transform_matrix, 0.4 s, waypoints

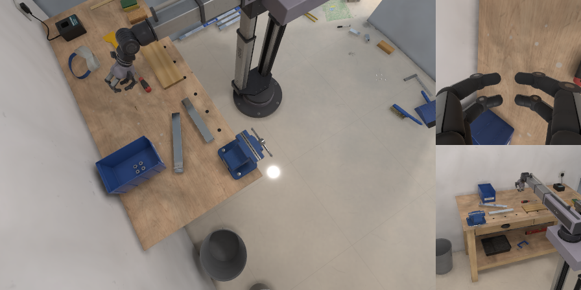R 24 -955 138, -2 -57 -82, -19 81 -56, 18, tips 18 -17 131, 18 16 131, -18 16 131, -18 -16 131. Camera 714 -808 948, -26 11 -96, 52 85 -4
matrix: -0.983 -0.186 -0.015 0.024 -0.143 0.806 -0.574 -0.955 0.119 -0.562 -0.819 0.138; gripper: 0.018; thumb: 0.018 -0.017 0.131; index: 0.018 0.016 0.131; middle: -0.018 0.016 0.131; ring: -0.018 -0.016 0.131

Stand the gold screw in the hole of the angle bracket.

matrix: -0.982 -0.188 -0.016 0.024 -0.145 0.805 -0.576 -0.955 0.121 -0.563 -0.817 0.058; index: 0.018 0.017 0.131; middle: -0.018 0.017 0.131; ring: -0.018 -0.017 0.131
